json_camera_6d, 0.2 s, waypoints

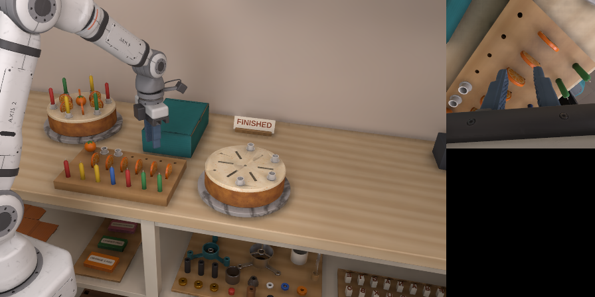R -194 -23 1249, -4 86 51, 55 44 -71, 32. Base. Camera 752, 4 -86 -52
{"arm": {"position": [-0.194, -0.023, 1.249], "rotation": [0.834, -0.253, 0.491, 0.551, 0.443, -0.707], "gripper": 0.032}, "base": [0.000, 0.000, 0.000]}

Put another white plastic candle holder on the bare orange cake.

{"arm": {"position": [-0.242, -0.028, 1.278], "rotation": [0.833, -0.251, 0.493, 0.551, 0.448, -0.704], "gripper": 0.032}, "base": [0.000, 0.000, 0.000]}
